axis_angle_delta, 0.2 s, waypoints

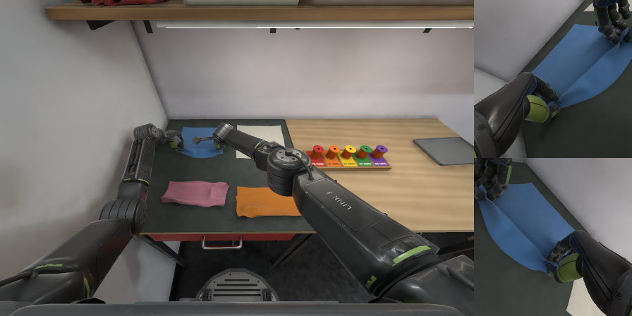R 666 88 835, 5 1 -100, 97 24 5, 5, tips 16 37 123, 21 55 125, 4 61 124, -12 56 122, -27 57 109. L 666 280 835, 6 -2 -100, -97 25 -6, 1, tips 17 -42 122, 21 -57 125, 4 -59 125, -13 -53 122, -27 -55 109. Base. Head 0 49. Camera 102 1 1414, 66 0 -75, 0 -100 0

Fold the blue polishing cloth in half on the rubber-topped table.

right position: 0.0 -0.1 -0.3; rotation: -0.51 0.83 -0.24 0.1; gripper: 0.0; thumb: 0.1 0.9 -0.3; index: 0.0 -0.6 -0.2; middle: 0.0 -0.1 -0.1; ring: 0.0 -0.1 0.0; little: 0.0 -0.1 0.0
left position: 0.0 0.0 -0.1; rotation: -0.16 0.96 0.25 0.1; gripper: 0.0; thumb: 0.0 -0.7 -0.2; index: 0.0 0.6 -0.2; middle: 0.1 0.4 -0.2; ring: 0.0 0.0 0.0; little: 0.0 0.0 0.0
base: 0.0 0.0 0.0
